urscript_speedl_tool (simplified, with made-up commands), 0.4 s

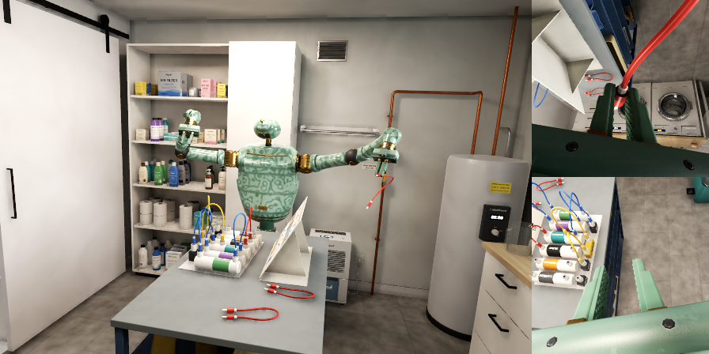R -426 155 1836, -3 67 -74, -100 -8 -3, 28. L 542 236 1567, -35 84 -42, 77 0 -64, 13. Base. Camera 642, 1 17 98, 100 -4 0

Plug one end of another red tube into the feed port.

right: speedl(in_tool([0.000, 0.000, 0.000, 0.00, 0.00, 0.00]), a=5)
right: rq_move(189)
left: speedl(in_tool([-0.008, -0.018, 0.004, 0.00, 0.02, 0.08]), a=5)
left: rq_move(255)
set_base([0.000, 0.000, 0.000])
